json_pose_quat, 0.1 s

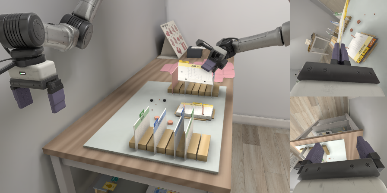R 580 -222 1005, 0 0 -100, 0 -100 0, 94. L 50 119 953, 87 -40 -30, -43 -30 -85, 3. Base. Camera 949 199 1224, -85 -34 -40, -34 94 -6
{"right": {"position": [0.580, -0.222, 1.005], "rotation": [0.000, 1.000, 0.000, 0.000], "gripper": 0.094}, "left": {"position": [0.050, 0.119, 0.953], "rotation": [0.195, -0.581, 0.560, -0.558], "gripper": 0.003}, "base": [0.000, 0.000, 0.000]}

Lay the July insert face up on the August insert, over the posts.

{"left": {"position": [0.071, 0.125, 0.932], "rotation": [0.208, -0.518, 0.607, -0.566], "gripper": 0.000}}
